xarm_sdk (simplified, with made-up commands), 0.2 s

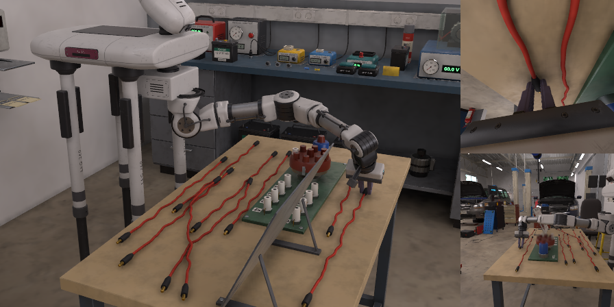R 880 30 837, 1 50 -87, -100 2 0, 14. Base. Camera 1122 -1614 1566, -38 86 -35, 91 41 0
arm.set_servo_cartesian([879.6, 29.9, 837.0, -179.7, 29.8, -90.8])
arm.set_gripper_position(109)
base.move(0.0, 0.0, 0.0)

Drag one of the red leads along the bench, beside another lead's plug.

arm.set_servo_cartesian([879.4, 34.4, 845.0, -179.7, 29.8, -90.8])
arm.set_gripper_position(3)
base.move(-0.1, -0.2, 0.0)
